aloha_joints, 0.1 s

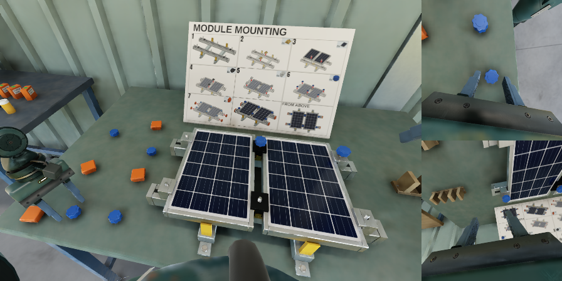R joints 62 79 -40 124 78 -88 39, 439 -351 261, 51 0 -86, -2 100 -1, 60. L joints -49 87 30 109 99 -75 81, 307 414 37, -12 -27 -95, -93 38 1, 50. Torso joints 393. Base. Head 8 43. Camera 112 12 506, 72 11 -68, 15 -99 0
[-0.855, 1.512, 0.516, 1.897, 1.732, -1.312, 1.409, 0.45, 1.089, 1.384, -0.706, 2.168, 1.356, -1.543, 0.688, 0.54, 0.393, 0.000, 0.000, 0.000, 0.148, 0.750]

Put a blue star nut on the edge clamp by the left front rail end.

[-0.878, 1.540, 0.465, 1.889, 1.734, -1.228, 1.404, 0.45, 1.089, 1.384, -0.706, 2.168, 1.356, -1.543, 0.688, 0.54, 0.393, 0.000, 0.000, 0.000, 0.148, 0.750]
